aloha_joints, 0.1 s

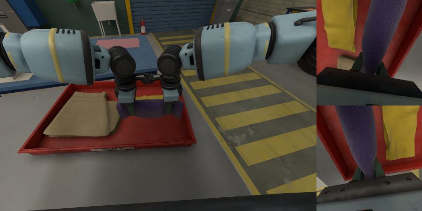R joints 141 16 -118 92 112 -70 -24, 519 -62 109, 0 -1 -100, 100 1 0, 27. L joints 139 21 -115 94 108 -72 -24, 522 87 108, 0 0 -100, -100 0 0, 33. Torso joints 377. Base. Head -3 48. Camera 204 -4 477, 67 -3 -74, -5 -100 0
[2.424, 0.364, -2.007, 1.640, 1.882, -1.255, -0.414, 0.30, 2.463, 0.271, -2.061, 1.597, 1.954, -1.217, -0.423, 0.24, 0.377, 0.000, 0.000, 0.000, -0.052, 0.840]

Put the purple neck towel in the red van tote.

[2.412, 0.352, -2.039, 1.633, 1.873, -1.217, -0.416, 0.29, 2.437, 0.266, -2.072, 1.590, 1.932, -1.197, -0.418, 0.23, 0.375, 0.000, 0.000, 0.000, -0.053, 0.840]
